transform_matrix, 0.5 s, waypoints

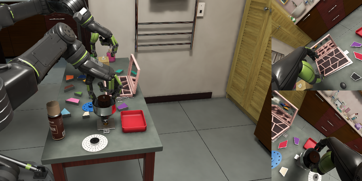R 500 20 118, 1 0 -100, 98 18 1, 50, tips 15 14 124, 24 79 125, 6 79 125, -10 40 66, -22 39 60. L 462 300 160, 0 0 -100, -98 -19 0, 57, tips 15 -11 124, 24 -83 125, 6 -83 125, -9 -40 66, -21 -39 59. Base. Camera 614 -612 482, -2 88 -48, 100 2 1
right matrix: -0.177 0.984 0.008 0.500 0.984 0.177 -0.005 0.020 -0.006 0.007 -1.000 0.118; gripper: 0.050; thumb: 0.015 0.014 0.124; index: 0.024 0.079 0.125; middle: 0.006 0.079 0.125; ring: -0.010 0.040 0.066; little: -0.022 0.039 0.060
left matrix: 0.188 -0.982 -0.003 0.462 -0.982 -0.188 -0.004 0.300 0.003 0.004 -1.000 0.160; gripper: 0.057; thumb: 0.015 -0.011 0.124; index: 0.024 -0.083 0.125; middle: 0.006 -0.083 0.125; ring: -0.009 -0.040 0.066; little: -0.021 -0.039 0.059
base: 0.000 0.000 0.000

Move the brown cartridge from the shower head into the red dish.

right matrix: -0.176 0.984 0.008 0.500 0.984 0.176 -0.004 0.019 -0.006 0.007 -1.000 0.110; gripper: 0.034; thumb: 0.015 0.023 0.124; index: 0.024 0.072 0.125; middle: 0.006 0.071 0.125; ring: -0.010 0.040 0.065; little: -0.021 0.039 0.060
left gripper: 0.056; index: 0.024 -0.082 0.125
